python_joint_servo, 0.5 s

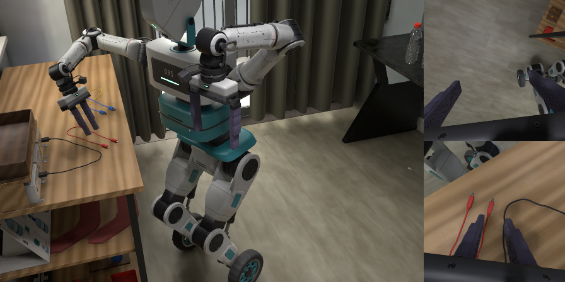R joints 111 81 -115 116 -65 78 -78, 341 -291 82, -13 39 -91, 95 32 0, 38. L joints -1 135 11 84 135 -100 4, 368 451 361, 0 0 -100, 0 -100 0, 128. Torso joints 285. Base. Camera 1106 1209 991, -59 -62 -52, -71 71 -4
right.servo_j([1.934, 1.407, -2.006, 2.020, -1.134, 1.369, -1.358])
right.gripper.move(0.038)
left.servo_j([-0.024, 2.364, 0.189, 1.471, 2.359, -1.749, 0.064])
left.gripper.move(0.128)
torso.move(0.285)
base.move(0.000, 0.000, 0.000)

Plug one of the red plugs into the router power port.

right.servo_j([1.843, 1.494, -2.048, 2.107, -1.145, 1.194, -1.281])
